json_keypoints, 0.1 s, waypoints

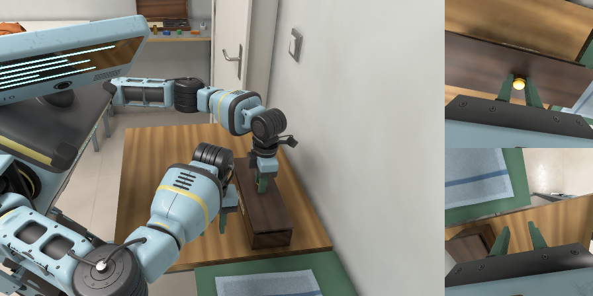R 506 -144 123, 0 -1 -100, -98 -19 0, 39. L 636 48 105, 0 1 -100, 20 -98 -1, 25. Base. Camera 531 -723 787, -1 81 -59, 100 4 3
{"right": {"points": [505.1, -142.4, 243.3, 534.4, -138.0, 123.4, 476.7, -149.3, 123.3]}, "left": {"points": [636.4, 46.9, 224.9, 640.4, 25.8, 104.7, 631.2, 69.6, 105.1]}, "base": [0.0, 0.0, 0.000]}

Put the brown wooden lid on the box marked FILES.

{"right": {"points": [503.8, -142.0, 243.8, 533.2, -137.5, 123.9, 475.5, -148.9, 123.7]}, "left": {"points": [638.2, 46.7, 204.9, 639.8, 37.9, 84.8, 635.7, 57.6, 85.0]}, "base": [0.1, -0.2, 0.001]}
